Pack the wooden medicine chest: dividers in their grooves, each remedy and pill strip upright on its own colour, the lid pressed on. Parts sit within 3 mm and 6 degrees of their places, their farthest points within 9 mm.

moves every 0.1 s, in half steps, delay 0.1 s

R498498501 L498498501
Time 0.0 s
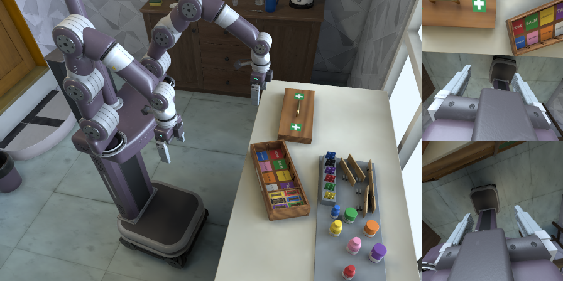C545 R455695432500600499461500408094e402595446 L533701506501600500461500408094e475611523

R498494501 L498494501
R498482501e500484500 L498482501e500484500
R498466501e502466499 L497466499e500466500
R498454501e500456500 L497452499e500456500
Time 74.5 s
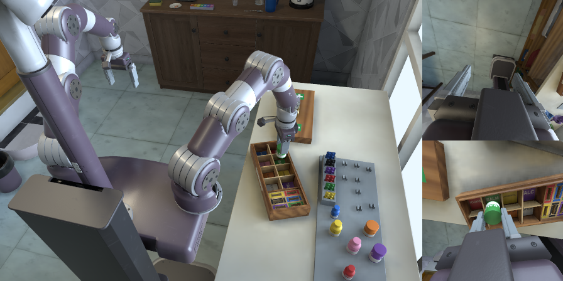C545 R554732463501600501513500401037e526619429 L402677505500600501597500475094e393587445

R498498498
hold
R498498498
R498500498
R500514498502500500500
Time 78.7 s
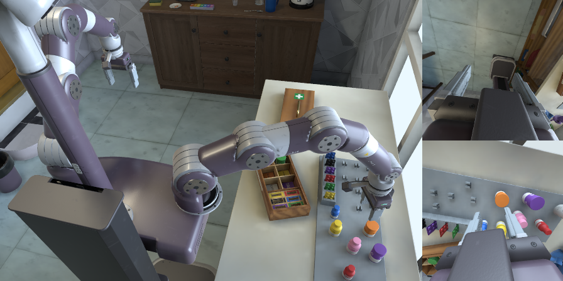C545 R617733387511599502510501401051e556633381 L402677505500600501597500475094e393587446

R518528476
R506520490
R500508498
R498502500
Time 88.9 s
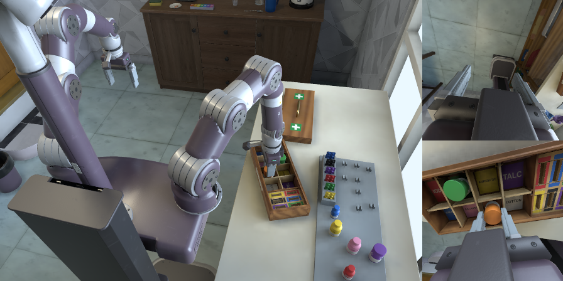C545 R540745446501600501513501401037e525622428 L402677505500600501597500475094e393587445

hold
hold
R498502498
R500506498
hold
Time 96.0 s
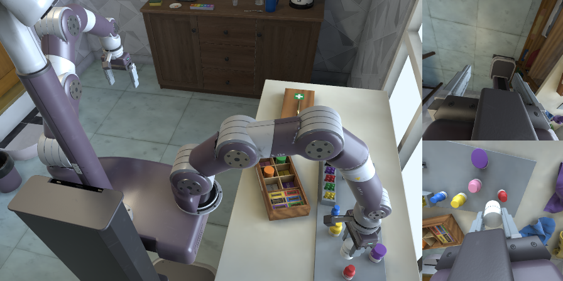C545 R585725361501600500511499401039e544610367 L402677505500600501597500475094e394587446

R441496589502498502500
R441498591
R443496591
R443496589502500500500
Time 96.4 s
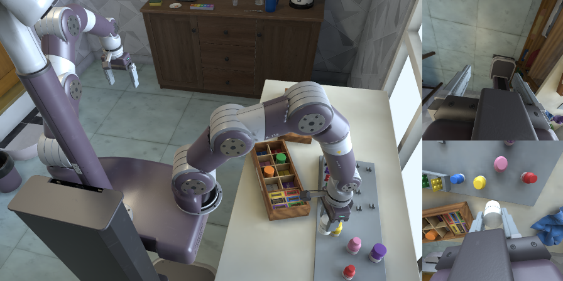C545 R573724381500600500512500401039e539605380 L402677505500600501597500475094e394587446

R443496589e483484564 Le498500500
R441498589502498500500
R443498589
R443498587
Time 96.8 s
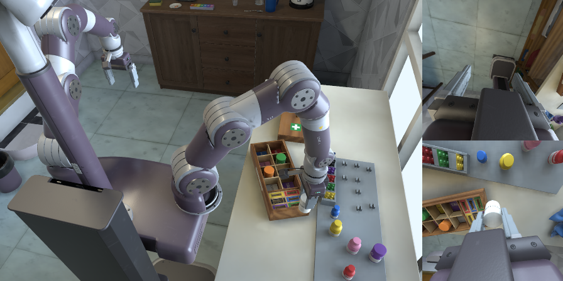C545 R561724401501600500512500401039e534602394 L402677505500600501597500475094e394587446

R443500589
R443504589
R447508583502498500500
R451514575
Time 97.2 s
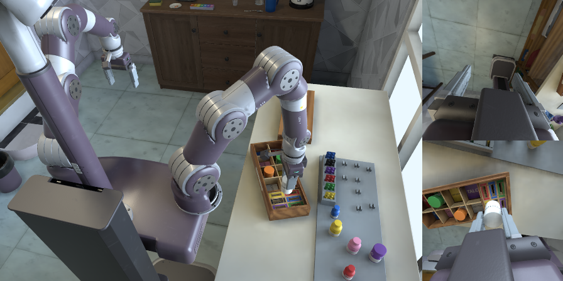C545 R549725420501600500513500401039e527602408 L402677505500600501597500475094e394587446

R461520558
R478528534
R490526514
R496514504
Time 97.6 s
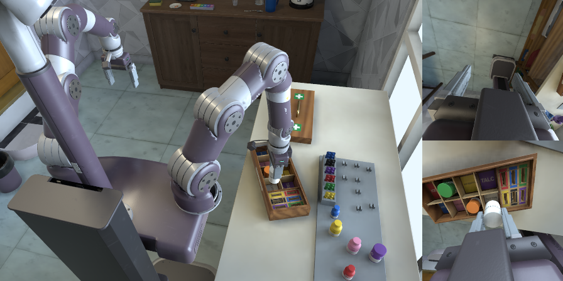C545 R542730431501600501513500401039e525607416 L402677505500600501597500475094e393587445

R498504500500500500500
hold
hold
R500514498
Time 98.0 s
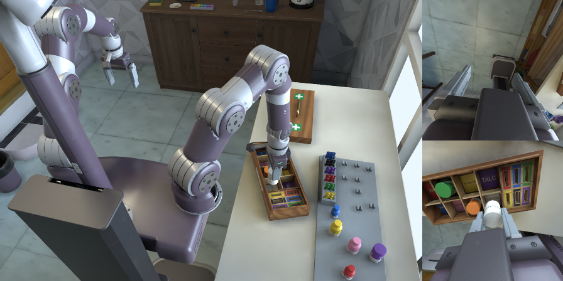C545 R542731432501600501513501401039e526608416 L402677505500600501597500475094e393587445

R502530498
R500540498
R500542498
R498536498
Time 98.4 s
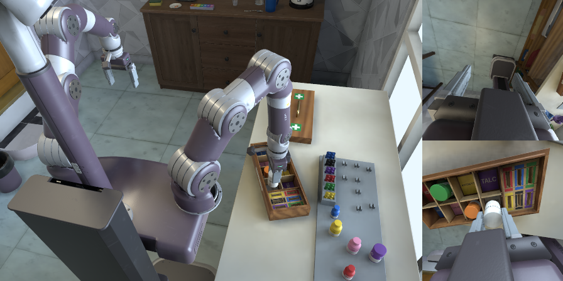C545 R542738431500600500513500401039e529615419 L402677505500600501597500475094e393587445

R498528498
R498520498
R498514498
R498506498
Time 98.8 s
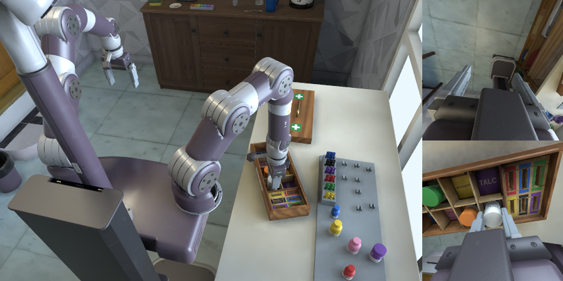C545 R543745432501600501513501401039e530620420 L402677505500600501597500475094e393587445

hold
hold
R498498498
R498498498500500500510
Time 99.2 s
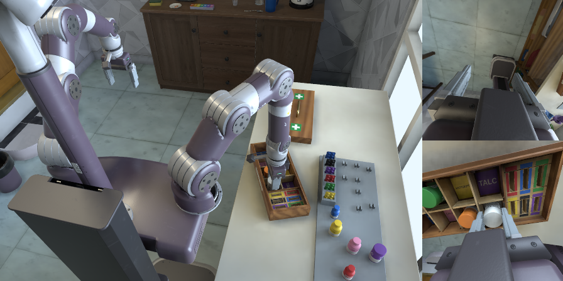C545 R542745432501600501513501401039e530620420 L402677505500600501597500475094e393587445

hold
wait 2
R498496498
R498480498
R500462498
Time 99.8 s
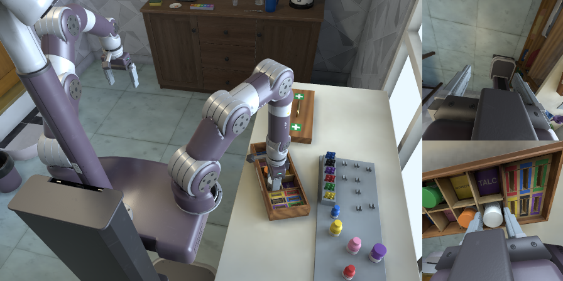C545 R542745431501600501513500401049e530618420 L402677505500600501597500475094e393587445

R506448492
R516442482500502498500
R536446462500506498500
R557456445500506498500
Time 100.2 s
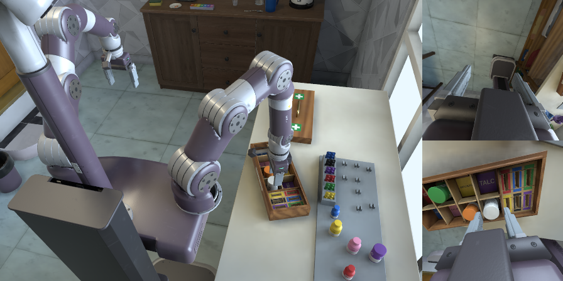C545 R545733429502600501512501401049e529609413 L402677505500600501597500475094e393587445

R567468435500506498500
R571480431500508498500
R573488429500510496500
R573494427498510496500
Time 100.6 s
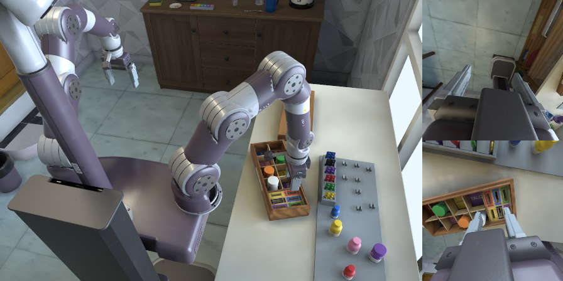C545 R560727414503600502507501400049e535606400 L402677505500600501597500475094e393587446

R573498427498508496500
R575500429498508496500
R575500427498508496500
R575498427498508494500
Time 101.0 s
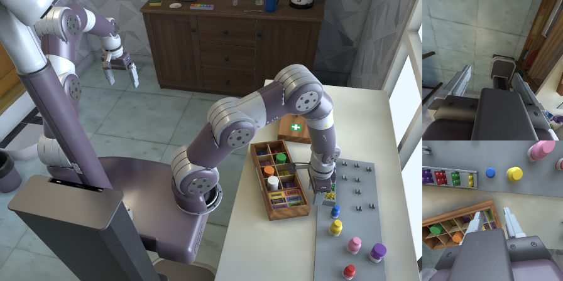C545 R577727399505600501500501400049e542609389 L402677505500600501597500475094e393587446

R573500427500508494500
R573500427500510496500
R573500427498510496500
R575502429498508494500
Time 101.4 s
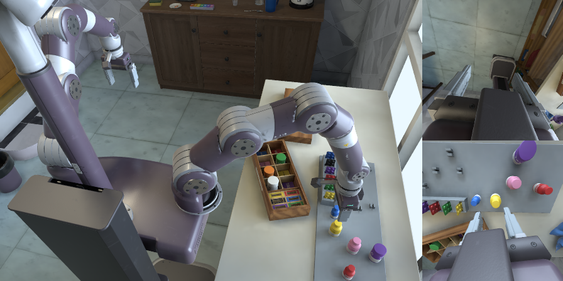C545 R591727385507600501494501400049e547613381 L402677505500600501597500475094e393587446

R575506429498508494500
R573508429498508496500
R565514435500508496500
R555520445500506496500
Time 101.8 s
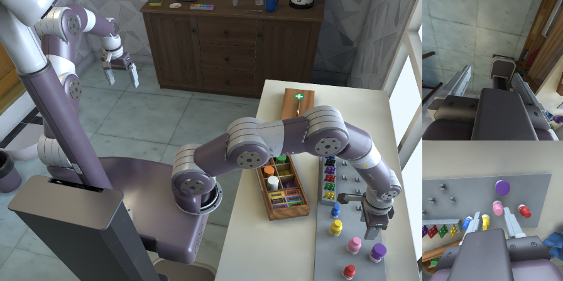C545 R609728368510599499487500401049e553625370 L402677505500600501597500475094e393587446

R536526464498504496500
R516528482498502496500
R504520492
R500510498
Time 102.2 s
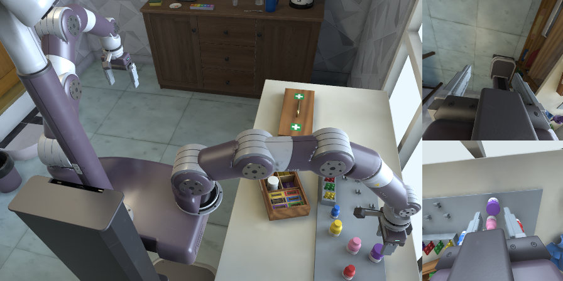C545 R616734361512599498484500401049e556633367 L402677505500600501597500475094e393587446

hold
hold
hold
R500512498
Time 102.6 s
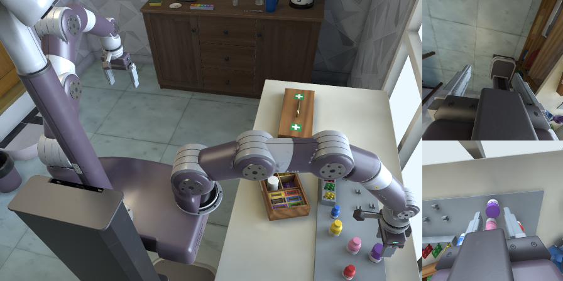C545 R616735361512599498484500401049e556634367 L402677505500600501597500475094e393587446

R500528498
R498532500
R498526500
R498520498
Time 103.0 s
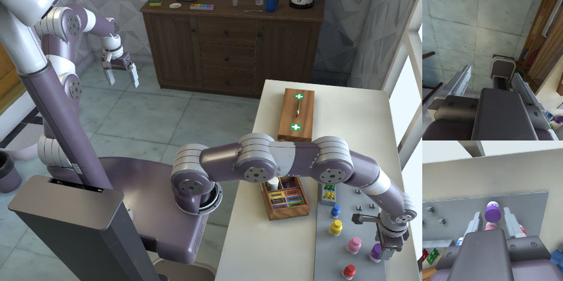C545 R617742361512599498485500401049e557639367 L402677505500600501597500475094e393587446

R498516498
hold
hold
hold
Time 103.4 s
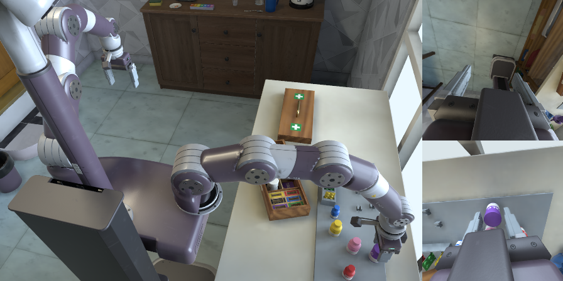C545 R617744361512599498485500401049e557641367 L402677505500600501597500475094e393587446

hold
R496498500500500500460
R498498500500500500460
R498498498500500500460
R498498498500500500490
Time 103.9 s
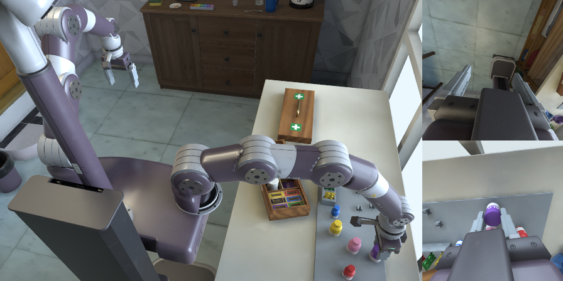C545 R617744361512599498485500401035e557641367 L402677505500600501597500475094e393587446

R498488498500500500490
R498468498500500500490
R496448500
R492436506500502500500
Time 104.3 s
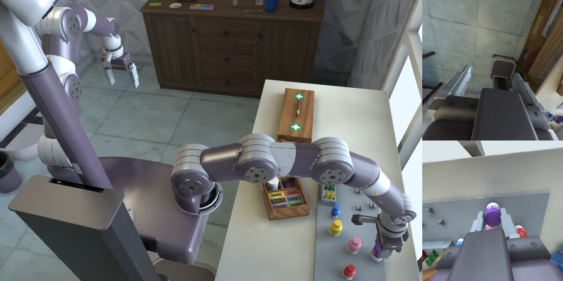C545 R616738361512599498485500401035e556636367 L402677505500600501597500475094e393587446

R480432520500504500500
R463432542502508500500
R447442561502512500500
R437458573500516502500
